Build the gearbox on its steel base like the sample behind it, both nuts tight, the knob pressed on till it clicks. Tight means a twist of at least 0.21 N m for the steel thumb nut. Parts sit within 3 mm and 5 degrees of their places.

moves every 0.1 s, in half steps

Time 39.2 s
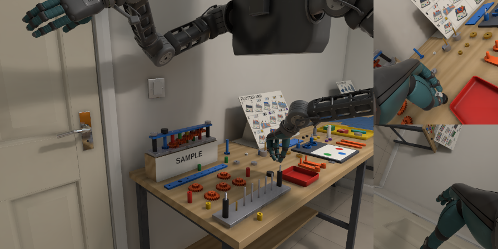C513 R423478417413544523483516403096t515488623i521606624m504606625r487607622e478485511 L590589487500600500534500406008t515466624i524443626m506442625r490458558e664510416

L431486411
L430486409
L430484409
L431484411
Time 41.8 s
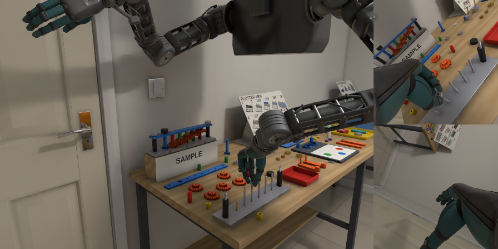C513 R423478417413545523483516403096t515488623i521606624m504606625r487607622e478485511 L554588439500600500534500406008t515466624i524443626m506443625r490458557e641510400

L500506500i498506498m500501500
hold
hold
Lt501495499i499505498
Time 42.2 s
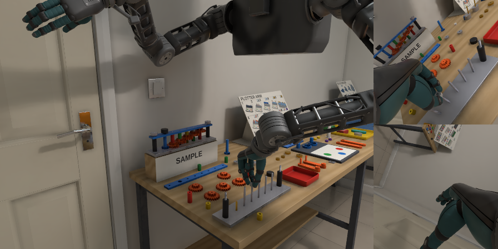C513 R423478417413545523483516403096t515488623i521606624m504606625r487607622e478485511 L554589439500600500534500406008t515466624i524443626m506442626r490458557e641510401

L500502500t501496499r500500501
L500516500
L500532500i499504499
L500542500r500500501
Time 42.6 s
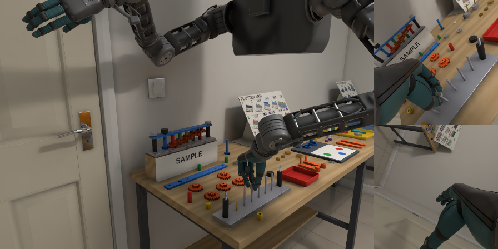C513 R423478417413545523483516403096t515488623i521606624m504606625r487607622e478485511 L554592438500600500534500406009t515466624i524443626m506442625r490458558e640511401

L500542500
L502540500
L500538500
L500528500
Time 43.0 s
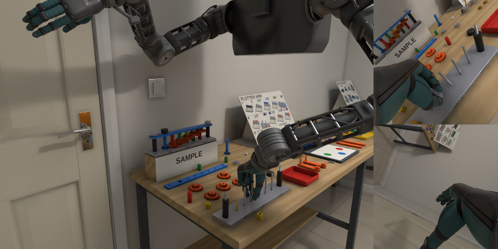C513 R423478417413545523483516403096t515488623i521606624m504606625r487607622e478485511 L554601438500600500534500406009t515466624i524443626m506442625r490458559e638514404

L500516500
L500506500
hold
hold
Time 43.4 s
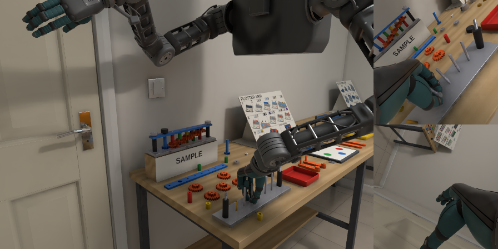C513 R423478417413545523483516403096t515488623i521606624m504606625r487607622e478485511 L554603438500600500534500406009t515466624i524443626m506442625r490458559e638515405

Lt501497499i500503499m500501500r500500501
Lt500499500i500501500m500501500r500500501
Lt500501500i500499500m500499500r500500499
Lt500503500i500496500m500496500r500500499
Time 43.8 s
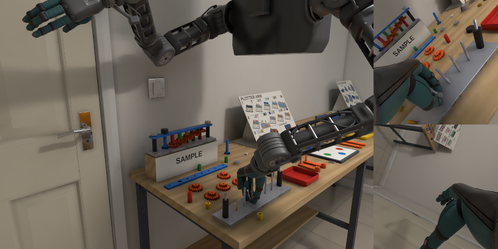C513 R423478417413545523483516403096t515488623i521606624m504606625r487607622e478485511 L553603438500600500534500406010t515467625i524443626m506442626r490458560e638515405

Lt500504500i500495500m500495500
hold
Lt500501500
Li499498500
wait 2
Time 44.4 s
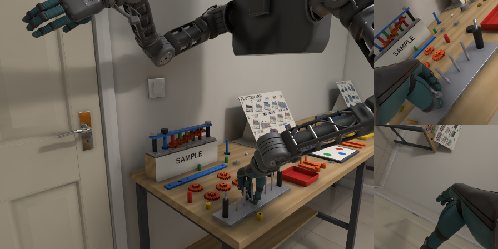C513 R423478417413545523483516403096t515488623i521606624m504606625r487607622e478485511 L554603438500600500534500406018t515471624i523438626m506437626r490458559e638515405

L500496500
L500484500
L500468500i501498500m500499500r500501503
L500450500i501499500r500501505
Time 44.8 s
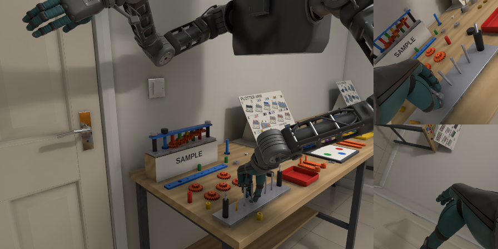C513 R423478417413545523483516403096t515488623i521606624m504606625r487607622e478485511 L554599438500600500534500406019t515470624i523437626m506437626r490458559e639514404

L496438499t500502500i501497500m500497500r500501505
L481426498r500501504
L462426496
L433450494
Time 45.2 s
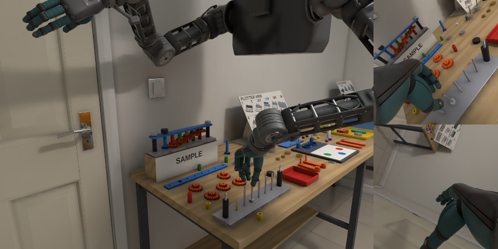C513 R423478417413545523483516403096t515488623i521606624m504606625r487607622e478485511 L550585438500600500534500406023t515472625i524434626m506434626r490460565e639511400

L408478494r500500501
L394498495
L394510493
L406532494
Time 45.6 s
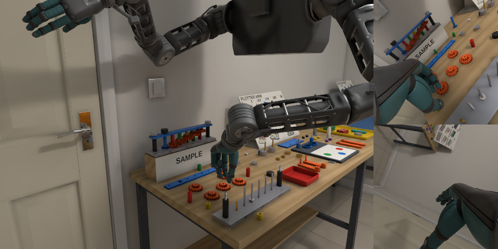C513 R423478417413544523483516403096t515488623i521606624m504606625r487607622e478485511 L530583436500600500534500406023t515472624i524434626m506434626r490460566e621516402

L423550497
L452560498
L477560497
L493550497
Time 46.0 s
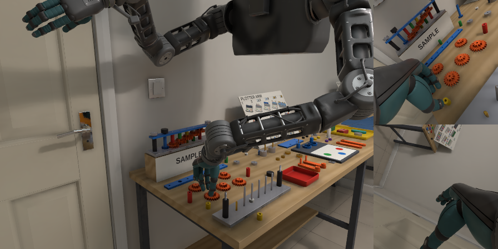C513 R423478417413544523483516403096t515488623i521606624m504606625r487607622e478485511 L518595436500600500534500406023t515472624i524434626m506434626r490460566e608519409

L500536500
L500520500
hold
L500500500
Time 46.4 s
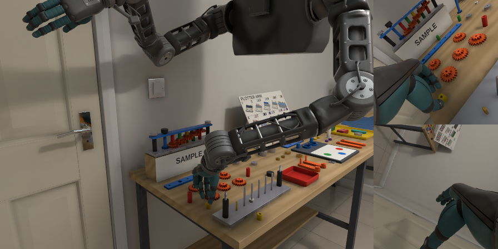C513 R423478417413545523483516403096t515488623i521606624m504606625r487607622e478485511 L518600436500600500534500406023t515472624i524434626m506434626r490460566e606520411

hold
hold
hold
L500512500
L500522500
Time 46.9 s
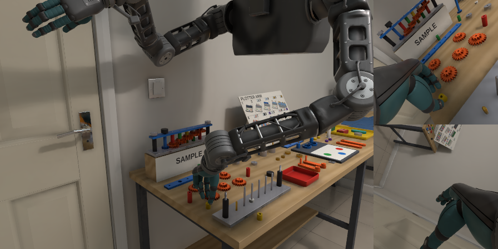C513 R423478417413545523483516403096t515488623i521606624m504606625r487607622e478485511 L518600435500600500534500406023t515472624i524434626m506434626r490460566e606520411

L500524500
L500520500
L500512500
hold
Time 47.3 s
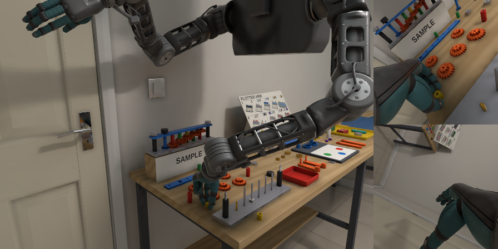C513 R423478417413545523483516403096t515488623i521606624m504606625r487607622e478485511 L518604435500600500534500406023t515472624i524434626m506434626r490460566e605521412

hold
Lt500495500i500507500m500506500
hold
L500502500t500495500i499507500m500506500
Lt500495500i499504499m500504499
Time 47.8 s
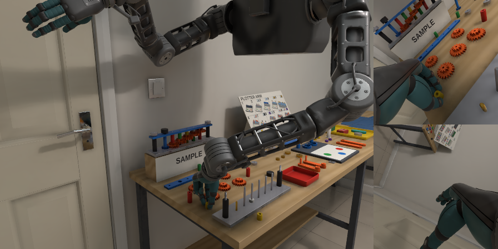C513 R423478417413545523483516403096t515488623i521606624m504606625r487607622e478485511 L518605435500600500534500406013t515468624i524440626m506440626r490460566e605521412

Lt500497499i499503499
Lt501493498i499505498m500504498r500500498
Lr500500497
Li500504499
